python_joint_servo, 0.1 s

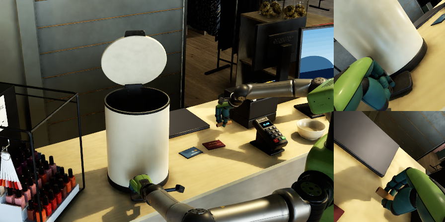R joints 110 49 -121 77 75 -54 57, 690 -393 51, 0 0 -100, 93 -36 0, 13, tips 15 32 125, 21 60 126, 4 59 125, -13 57 121, -27 55 110. L joints 98 63 -116 97 86 -5 5, 644 259 26, 41 -26 -88, -73 48 -48, 0, tips 21 -44 80, 17 -48 124, 6 -44 74, -10 -41 67, -22 -38 59. Camera -292 1381 1063, 54 -73 -43, -80 -60 1
right.servo_j([1.920, 0.851, -2.117, 1.345, 1.317, -0.938, 0.995])
right.gripper.move(0.013)
right.move_thumb(0.015, 0.032, 0.125)
right.move_index(0.021, 0.060, 0.126)
right.move_middle(0.004, 0.059, 0.125)
right.move_ring(-0.013, 0.057, 0.121)
right.move_little(-0.027, 0.055, 0.110)
left.servo_j([1.715, 1.095, -2.025, 1.698, 1.505, -0.090, 0.093])
left.gripper.move(0.000)
left.move_thumb(0.021, -0.044, 0.080)
left.move_index(0.017, -0.048, 0.124)
left.move_middle(0.006, -0.044, 0.074)
left.move_ring(-0.010, -0.041, 0.067)
left.move_little(-0.022, -0.038, 0.059)

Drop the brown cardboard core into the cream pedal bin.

right.servo_j([2.007, 0.842, -2.114, 1.362, 1.360, -0.994, 0.959])
right.gripper.move(0.000)
right.move_thumb(0.016, 0.050, 0.119)
right.move_index(0.020, 0.049, 0.123)
right.move_middle(0.004, 0.054, 0.123)
right.move_ring(-0.013, 0.056, 0.121)
left.servo_j([1.707, 1.087, -2.030, 1.689, 1.504, -0.090, 0.092])
left.move_thumb(0.021, -0.045, 0.081)
left.move_index(0.017, -0.049, 0.124)
left.move_ring(-0.010, -0.040, 0.067)
